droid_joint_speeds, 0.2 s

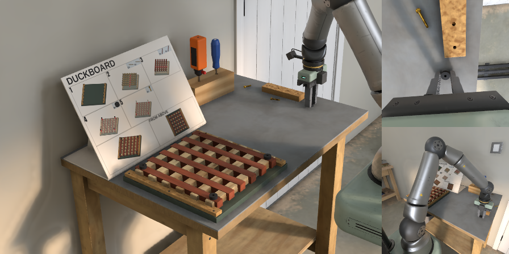R joints -9 29 -46 116 29 47 -53, 435 -209 15, 0 0 -100, 0 -100 0, 22. Torso joints 412. Base. Camera -463 1446 897, 58 -67 -46, -77 -64 -4

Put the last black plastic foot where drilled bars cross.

[0.00, 0.00, 0.00, 0.00, 0.00, 0.00, 0.00, 1.00, 0.000, 0.000, 0.000, 0.00]
